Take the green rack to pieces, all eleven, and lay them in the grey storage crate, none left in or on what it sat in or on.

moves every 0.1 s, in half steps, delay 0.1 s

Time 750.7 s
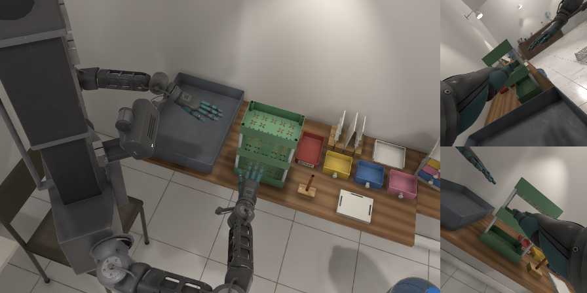C552 R545839463515586548526450582029t556604574i526643597m504653602r482645597e520782335 L495829537536593489411537528028t555396574i526360601m504346602r483355597e367797553

E635467
E624470
E599476
E563485
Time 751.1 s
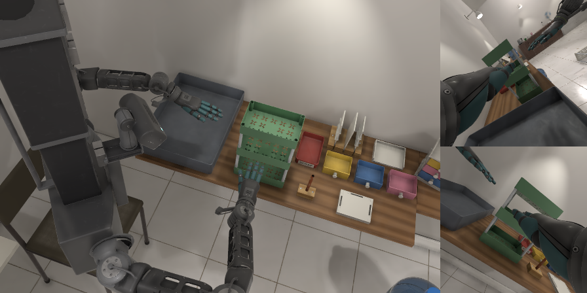C552 R545839463515586548526450582029t556604574i526643597m504653602r482645597e520782335 L495830537536593489411537528028t555396574i526360601m504346602r483355597e367797553

hold
hold
hold
hold
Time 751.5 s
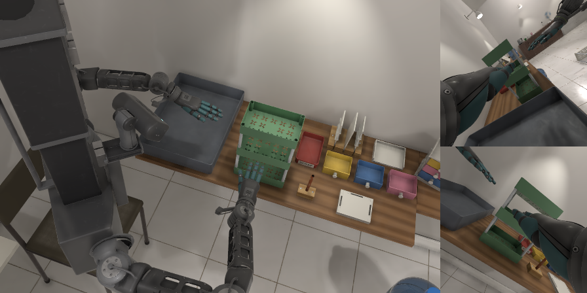C552 R545839463515586548526450582029t556604574i526643597m504653602r482645597e520782335 L495830537536593489411537528028t555396574i526360601m504346602r483355597e367797553

hold
hold
R504500516
R511498534
R522498562
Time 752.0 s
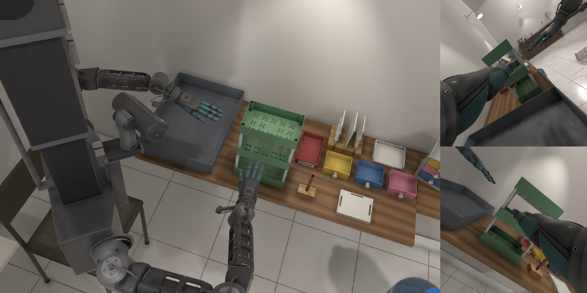C552 R546840465515587548526450582029t556604574i526643597m504653602r482645597e521782336 L495830536536593489411537528028t555396574i526360601m504346602r483355597e367797553

R530496585 L501500501
R536496599499502499500 L513500499
R537496604 L527498493
R539494605 L548498483500502500500
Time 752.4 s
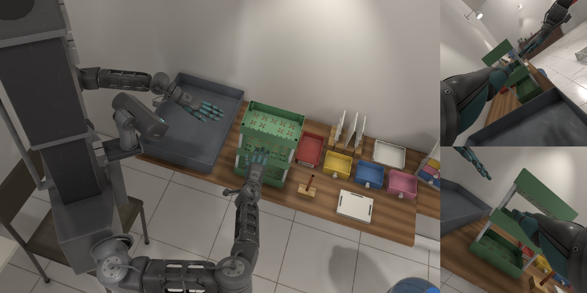C552 R553839483515587547527450583029t556604574i526643597m504653602r482645597e525780354 L496830536536593489411537528028t555396574i526360601m504346602r483355597e368797553

R539496605501502499500 L569498477499504499500
R539496605 L581500474
R539498602500502497500 L585504472500502497500
R532500584 L582510472499500496500
